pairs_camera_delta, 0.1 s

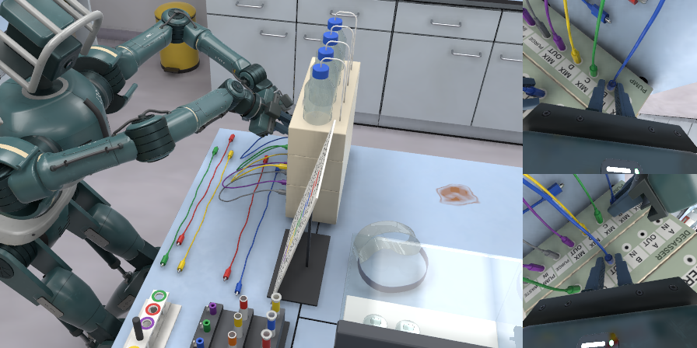R 82 -122 1549, 77 35 53, 19 -92 34, 20. L 104 -111 1667, 61 79 0, 21 -16 96, 19. Base. Camera 1048, 0 -77 -64

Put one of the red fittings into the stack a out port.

R: position x=-9 y=-3 z=-5 | L: position x=-6 y=-9 z=+1 rotation rx=-0.1 ry=+0.0 rz=-0.1 | base forward=+0 left=+0 turn_left=+0.0
